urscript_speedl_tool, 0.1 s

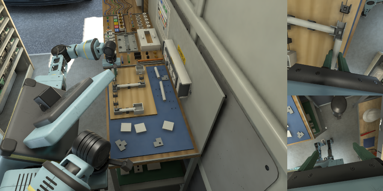R -123 670 267, 0 100 0, 14 0 -99, 110. L -195 921 1075, 0 100 0, -99 0 -15, 19. Base. Camera 1009, 0 72 69, 100 -1 0

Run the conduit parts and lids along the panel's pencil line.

speedl(in_tool([0.000, 0.000, 0.000, 0.00, 0.00, 0.00]), a=5) # right
rq_move(0) # right
speedl(in_tool([0.000, 0.000, 0.000, 0.00, 0.00, 0.00]), a=5) # left
rq_move(233) # left
set_base([0.000, 0.000, 0.00])
